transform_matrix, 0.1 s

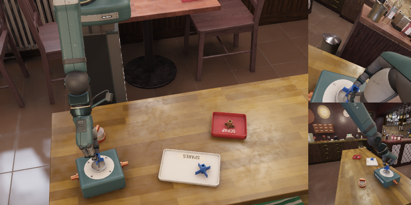R 727 53 926, 4 18 -98, 98 -19 0, 4, tips 15 32 124, 17 56 126, 7 45 62. Camera 1498 205 1813, -75 4 -66, 9 100 -4
matrix: 0.189 0.981 0.037 0.727 0.965 -0.193 0.178 0.053 0.182 0.002 -0.983 0.926; gripper: 0.004; thumb: 0.015 0.032 0.124; index: 0.017 0.056 0.126; middle: 0.007 0.045 0.062

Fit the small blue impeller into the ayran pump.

matrix: 0.188 0.981 0.037 0.728 0.965 -0.192 0.179 0.051 0.183 0.002 -0.983 0.922; gripper: 0.000; thumb: 0.017 0.044 0.121; index: 0.018 0.045 0.121
